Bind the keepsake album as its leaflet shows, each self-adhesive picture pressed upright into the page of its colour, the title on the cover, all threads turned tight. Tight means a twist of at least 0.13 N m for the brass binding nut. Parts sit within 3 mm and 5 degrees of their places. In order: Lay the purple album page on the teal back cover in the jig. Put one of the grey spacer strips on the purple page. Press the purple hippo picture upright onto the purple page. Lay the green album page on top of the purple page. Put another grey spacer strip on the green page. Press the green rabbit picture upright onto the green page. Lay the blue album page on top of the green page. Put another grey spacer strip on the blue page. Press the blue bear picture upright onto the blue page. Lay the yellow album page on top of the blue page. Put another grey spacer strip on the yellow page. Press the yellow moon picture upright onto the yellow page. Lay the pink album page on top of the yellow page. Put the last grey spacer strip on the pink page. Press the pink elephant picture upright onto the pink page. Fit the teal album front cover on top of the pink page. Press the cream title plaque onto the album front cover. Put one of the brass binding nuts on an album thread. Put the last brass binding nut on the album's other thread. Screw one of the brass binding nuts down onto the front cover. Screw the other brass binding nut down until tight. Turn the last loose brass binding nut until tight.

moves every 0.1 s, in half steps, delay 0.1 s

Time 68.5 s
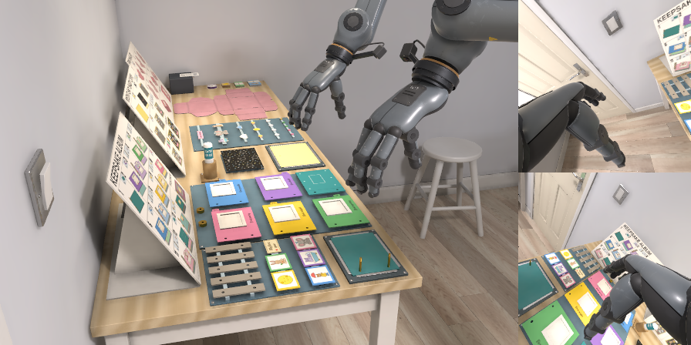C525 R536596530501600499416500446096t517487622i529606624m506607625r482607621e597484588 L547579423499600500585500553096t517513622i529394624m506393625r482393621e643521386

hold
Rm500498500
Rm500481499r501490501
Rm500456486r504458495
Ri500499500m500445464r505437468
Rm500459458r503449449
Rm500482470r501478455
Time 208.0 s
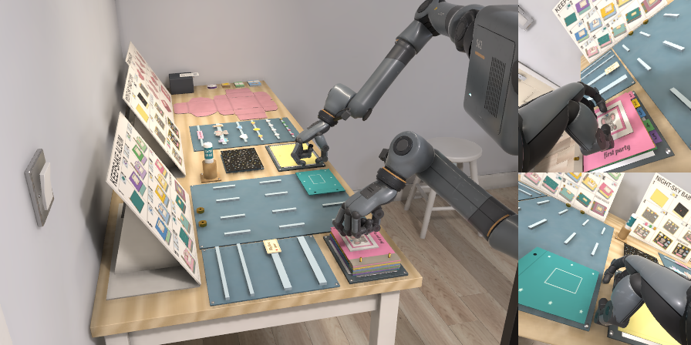C525 R535657600504598479400503494016t517524607i526569609m506544574r487540566e625554630 L551651493500600501594500533012t517473608i526434609m506456575r487459567e624625428

L494500543504500500500e451498508
Le433486470
Le423474455
Le422468457
Le422464462
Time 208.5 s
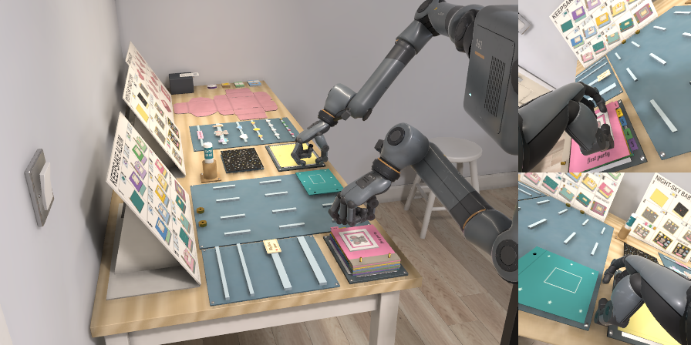C525 R535657601504598479400503494016t517524607i526569609m506544574r487540566e625554630 L550650502499600504594500533011t517473607i526435609m506456575r487459567e609623427

Le423460468
Le425456473
Le425450478
Le428446483
Le430444489
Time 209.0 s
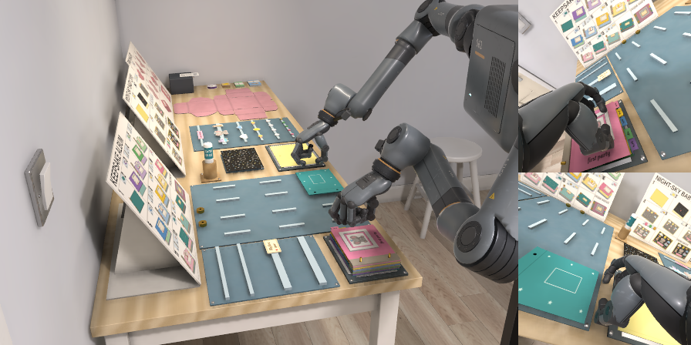C525 R535657601504598479400503494016t517524607i526569609m506544574r487540566e625554630 L550650502499600504594500533011t517473607i526435609m506456575r487459567e588612419

Le432440492
Le435436498
Le437432503
Le440430509
L499500503t500502500i500498500e443430516
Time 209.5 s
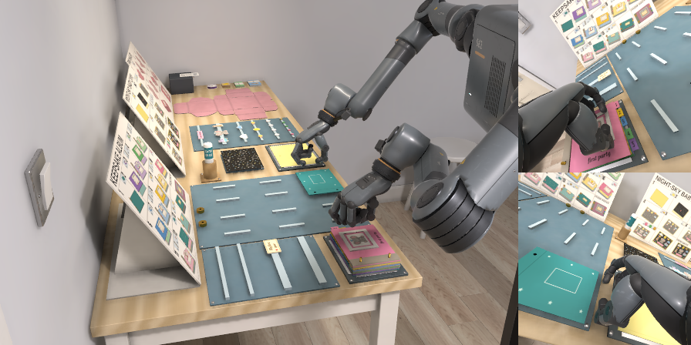C525 R535657601504598479400503494016t517524607i526569609m506544574r487540566e625554630 L550650502499600504594500533011t517473607i526435609m506456575r487459567e567591419

L496500533502500499500t500504500i500496500e451450541
L490498573506500499500t500503500e465486567
L485500595509500500500e481512577
L485500600510500502500e491518579
L487498599510500502500e496516580
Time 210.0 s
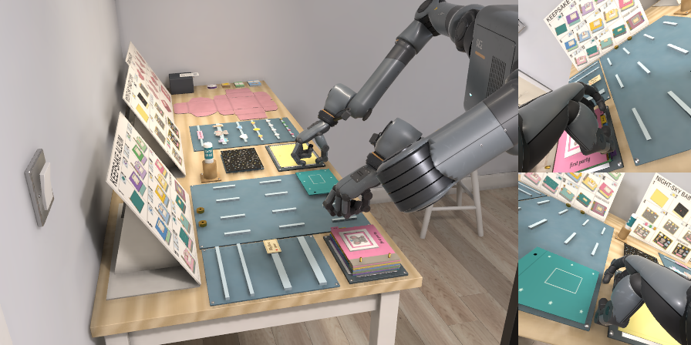C525 R535657601504598479400503494016t517524607i526569609m506544574r487540566e625554630 L548650515499600508594499533016t517476607i526431609m506456575r487459567e559586431

L486498597511500504500e499512578
L486504597511502504500e504512578
L486510597510502502500e510512577
L487520590510500502500e514510571
L489528576510500502500e517510563
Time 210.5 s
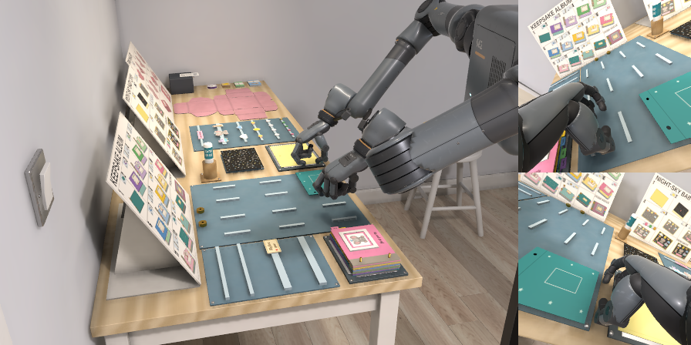C525 R535657601504598479400503494016t517524607i526569609m506544574r487540566e625554630 L544651542497599516594498533016t517476607i526431609m506456575r487459567e560590453

L493528554508500503500
L496520533
L498510514
hold
hold
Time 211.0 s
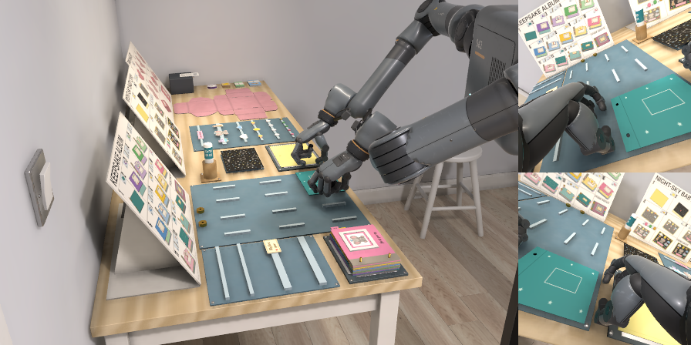C525 R535657601504598479400503494016t517524607i526569609m506544574r487540566e625554630 L543657556496598521594497533016t517476607i526431609m506456575r487459567e563592465

R500508500 L499508498
R501518497500498500500 L499518498
R501522497 L500522500
R501522497 L500520500502502499500
R502516499 L500516500
